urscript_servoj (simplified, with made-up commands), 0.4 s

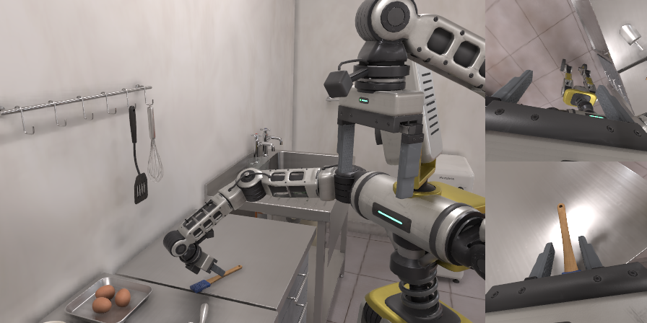R joints 82 49 -117 58 95 -103 -12, 368 -478 9, -66 -23 -71, -33 94 0, 42. L joints 166 19 -144 61 -26 115 -159, 376 223 540, 0 0 -100, 0 -100 0, 110. Torso joints 485. Camera 760 646 719, -39 -88 -28, -91 40 -1
right: servoj([1.4327, 0.8563, -2.0489, 1.0068, 1.6564, -1.7986, -0.2104])
right: rq_move(156)
left: servoj([2.8907, 0.3282, -2.5178, 1.0707, -0.4544, 2.0062, -2.7665])
left: rq_move(0)
set_torso([0.485])

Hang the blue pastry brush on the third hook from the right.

right: servoj([1.3688, 0.8182, -2.0392, 0.9341, 1.6558, -1.7562, -0.2343])
